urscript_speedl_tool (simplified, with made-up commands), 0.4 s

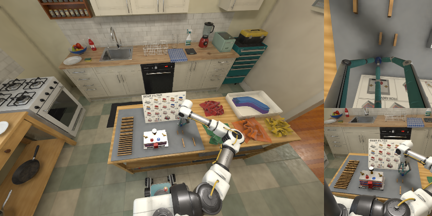R 191 955 528, 0 100 0, -95 0 31, 26, tips 0 -19 199, 17 10 200, -17 9 200. Base. Camera 1002, 0 80 61, 100 0 0

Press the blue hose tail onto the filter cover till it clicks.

speedl(in_tool([0.000, -0.001, 0.003, 0.00, 0.00, 0.00]), a=5)
rq_move(236)
set_thumb([0.000, 0.014, 0.000])
set_index([-0.020, -0.011, 0.000])
set_middle([0.017, -0.010, 0.001])
set_base([0.000, 0.000, 0.000])
